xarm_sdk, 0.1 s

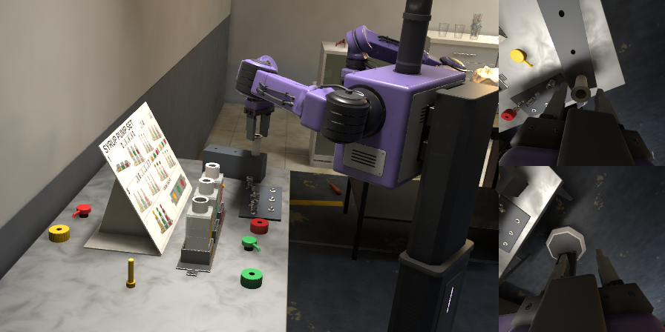R 340 -269 263, 0 0 -100, -2 -100 0, 52. L 550 -69 152, 0 0 -100, -2 -100 0, 54. Base. Camera -546 1338 705, 58 -73 -35, -76 -64 8
right.set_servo_cartesian([339.5, -269.4, 262.7, 180.0, 0.1, -1.0])
right.set_gripper_position(470)
left.set_servo_cartesian([550.4, -69.3, 152.0, 179.9, -0.1, -1.1])
left.set_gripper_position(484)
base.move(0.0, 0.0, 0.0)

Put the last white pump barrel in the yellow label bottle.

right.set_servo_cartesian([339.5, -269.2, 262.8, 180.0, 0.1, -1.0])
left.set_servo_cartesian([550.5, -69.5, 151.8, 179.9, -0.1, -1.1])
left.set_gripper_position(122)
